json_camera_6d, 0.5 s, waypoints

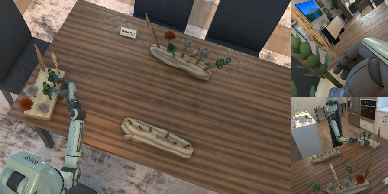R -537 -74 1873, -90 -29 33, 42 -79 45, 30, tips 20 32 148, 30 81 150, 8 80 149, -13 48 80. Camera 1746, 9 -46 -89
{"arm": {"position": [-0.537, -0.074, 1.873], "rotation": [-0.134, -0.538, -0.832, 0.418, -0.792, 0.445], "gripper": 0.030, "thumb": [0.020, 0.032, 0.148], "index": [0.030, 0.081, 0.150], "middle": [0.008, 0.080, 0.149], "ring": [-0.013, 0.048, 0.080]}}

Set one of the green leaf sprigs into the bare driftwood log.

{"arm": {"position": [-0.546, -0.079, 1.874], "rotation": [-0.133, -0.544, -0.829, 0.413, -0.790, 0.452], "gripper": 0.024, "thumb": [0.020, 0.036, 0.148], "index": [0.030, 0.077, 0.150], "middle": [0.008, 0.076, 0.149], "ring": [-0.013, 0.049, 0.080]}}
